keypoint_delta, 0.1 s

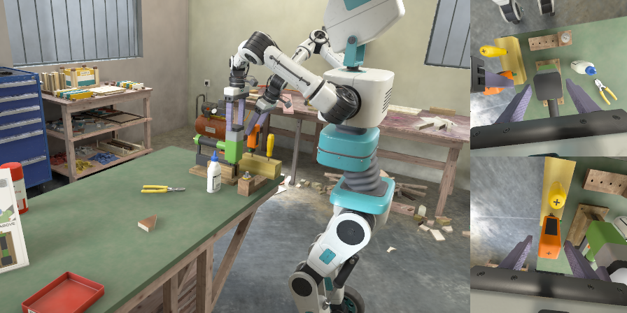R 106 481 1660, -35 91 22, -52 0 -85, 75. L 22 430 1535, 0 100 0, -52 0 -85, 80. Base. Camera 1429, 2 35 94, 100 -5 0

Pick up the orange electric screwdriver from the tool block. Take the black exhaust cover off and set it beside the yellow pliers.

R497526501499500501501500500 L500501500 B500500500
